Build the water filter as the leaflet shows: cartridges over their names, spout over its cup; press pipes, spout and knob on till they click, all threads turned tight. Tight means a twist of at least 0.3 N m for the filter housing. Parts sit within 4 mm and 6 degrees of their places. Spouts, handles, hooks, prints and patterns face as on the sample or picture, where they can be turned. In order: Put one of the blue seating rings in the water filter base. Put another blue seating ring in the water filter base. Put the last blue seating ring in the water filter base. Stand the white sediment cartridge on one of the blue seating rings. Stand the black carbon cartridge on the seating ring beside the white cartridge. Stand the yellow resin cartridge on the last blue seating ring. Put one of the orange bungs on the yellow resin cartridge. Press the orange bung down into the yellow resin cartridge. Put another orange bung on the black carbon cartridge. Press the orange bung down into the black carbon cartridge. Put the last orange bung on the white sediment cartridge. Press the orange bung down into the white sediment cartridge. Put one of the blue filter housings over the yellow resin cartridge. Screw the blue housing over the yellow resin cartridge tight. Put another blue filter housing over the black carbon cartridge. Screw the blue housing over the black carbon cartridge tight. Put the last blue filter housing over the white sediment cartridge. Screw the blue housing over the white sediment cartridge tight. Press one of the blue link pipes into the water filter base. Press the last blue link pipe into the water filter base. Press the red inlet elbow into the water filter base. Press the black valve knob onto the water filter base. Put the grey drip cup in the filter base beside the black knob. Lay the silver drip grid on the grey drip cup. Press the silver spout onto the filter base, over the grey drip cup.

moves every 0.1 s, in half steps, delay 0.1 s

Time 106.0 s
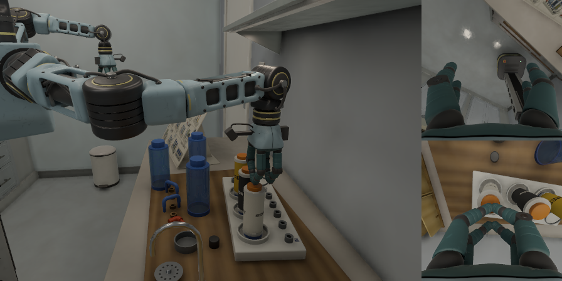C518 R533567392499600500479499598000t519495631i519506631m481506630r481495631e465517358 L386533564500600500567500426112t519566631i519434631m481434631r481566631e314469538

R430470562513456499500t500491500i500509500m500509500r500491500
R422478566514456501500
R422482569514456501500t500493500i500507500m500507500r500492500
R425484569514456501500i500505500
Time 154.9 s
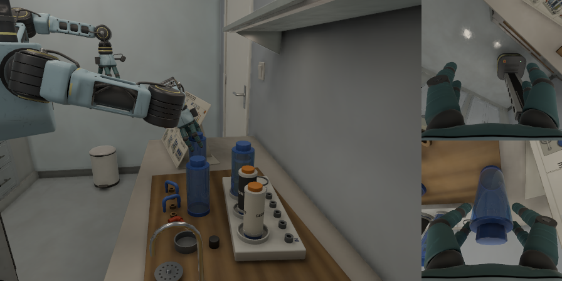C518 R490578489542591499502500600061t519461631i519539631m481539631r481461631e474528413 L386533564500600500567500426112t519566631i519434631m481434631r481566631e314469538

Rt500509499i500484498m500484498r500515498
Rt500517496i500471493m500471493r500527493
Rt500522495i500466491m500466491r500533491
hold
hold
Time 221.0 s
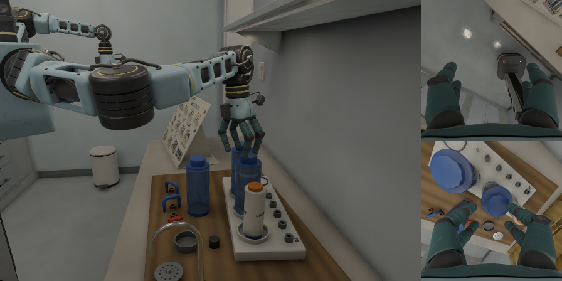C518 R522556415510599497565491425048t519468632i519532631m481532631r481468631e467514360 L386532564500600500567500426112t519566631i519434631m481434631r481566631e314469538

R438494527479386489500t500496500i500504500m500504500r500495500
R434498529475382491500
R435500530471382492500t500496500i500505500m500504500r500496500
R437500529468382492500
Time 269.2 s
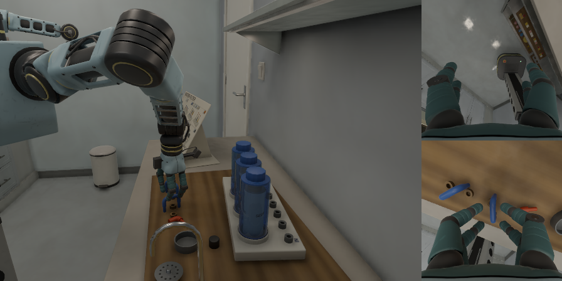C518 R473597429493599512551514415028t518478631i519522631m481522631r481478631e476496360 L354532553500600500584500446112t519566631i519434631m481434631r481566631e291469510

hold
hold
hold
Rt500506500i500494500m500494500r500505500
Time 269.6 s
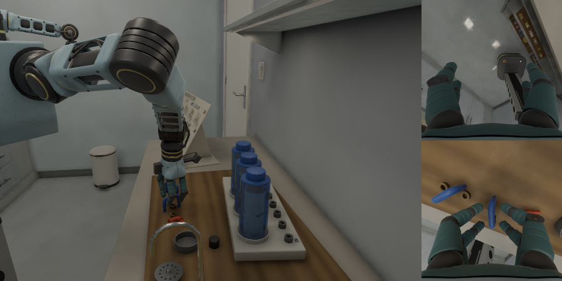C518 R473600429493599512551514415028t518478631i519522631m481522631r481478631e477499361 L355532553500600500584500446112t519566631i519434631m481434631r481566631e291469510

hold
Rt500506500r500505500
Rt500506500i500494500m500494500r500505500
Rt500506500i500494500m500494500r500505500
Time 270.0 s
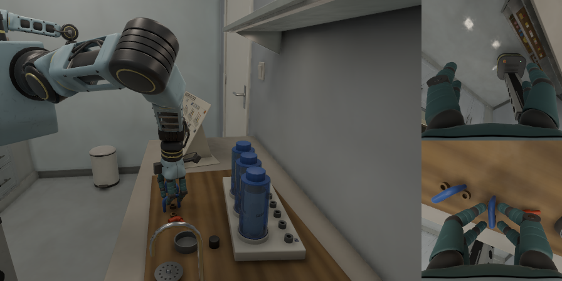C518 R473600429493599512551514415016t518484631i519517631m481517631r481483631e477499361 L355532553500600500584500446112t519566631i519434631m481434631r481566631e291469510

Rt500506500i500494500m500494500r500505500
Rt500506500i500494500m500494500r500505500
Rt500502499i500498499m500498499r500501500
Rt500513494i500480491m500481491r500518492
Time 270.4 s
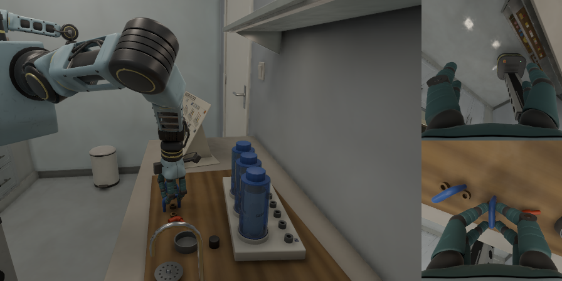C518 R473600429493599512551514415008t518489632i519513632m481512632r481487632e477499361 L354532553500600500584500446112t519566631i519434631m481434631r481566631e291469510

Rt500524486i500465477m500466478r500533479
Rt500531479i500456464m500458465r500542466
Rt500529480i500457465m500458466r500540468
hold
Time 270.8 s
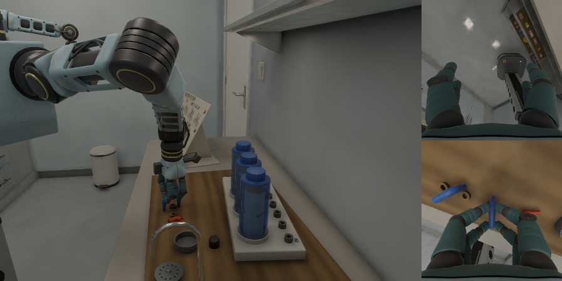C518 R473600429493599512551514415005t519491630i519512631m481511631r481489630e477499361 L355532553500600500584500446112t519566631i519434631m481434631r481566631e291469510

hold
R500470500t500528482
R504442504500498500500
R531416528499488499500
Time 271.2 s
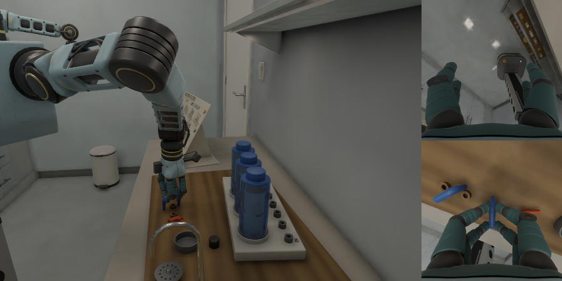C518 R474598429493599512551514415004t519491630i519512631m481511631r481490630e477498361 L355532553500600500584500446112t519566631i519434631m481434631r481566631e291469510

R560410556499476499500
R586414578499468499500
R598422589500464500500
R603426590500462500500
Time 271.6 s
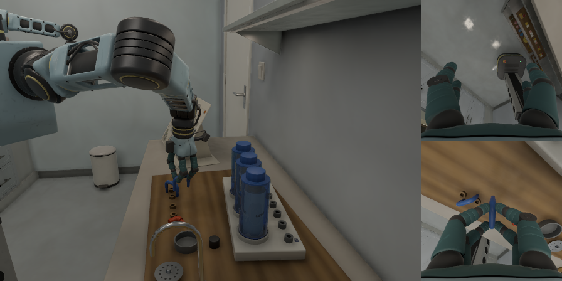C518 R483585437493599510561513422004t519491630i519512631m481511631r481490630e477498361 L354532553500600500584500446112t519566631i519434631m481434631r481566631e291469510

R606426588499460499500
R609428582499458499500
R613430578499456499500e530598614
R619436570499456499500
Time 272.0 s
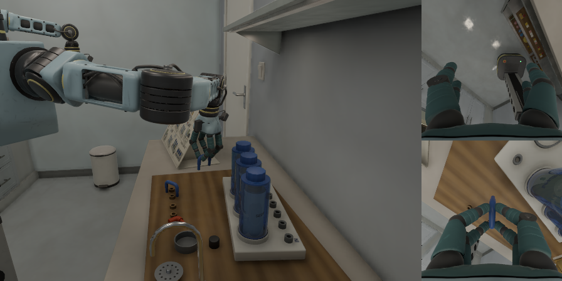C518 R501573451490599508576512437004t519491630i519512631m481511631r481490630e483515371 L355532553500600500584500446112t519566631i519434631m481434631r481566631e291469510

R626440563497454497500
R637448542499452496500
R645454518499450496500
R645468477499450496500
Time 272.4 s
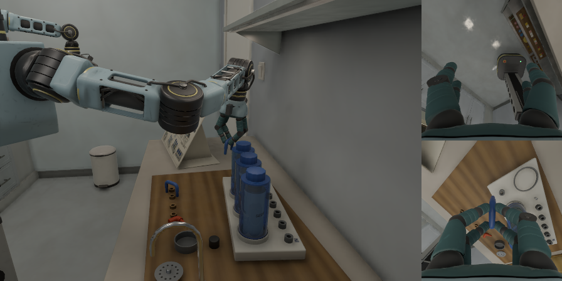C518 R522564460489599505590513458004t519491630i519512631m481511631r481490630e486525392 L355533553500600500584500446112t519566631i519434631m481434631r481566631e291469510

R638480437499454493500
R621492399499460493500
R601504374499466493500
R575520357497468494500
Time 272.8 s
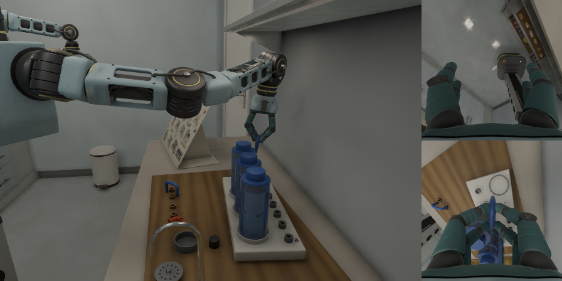C518 R543561451489599502597512481004t519491630i519512631m481511631r481490630e487519405 L355533553500600500584500446112t519566631i519434631m481434631r481566631e291469510

R545540355497468494500t500527483i500457464r500539469
R510580379499468496500
R482612413499470496500e488536399
R475624455e490532436
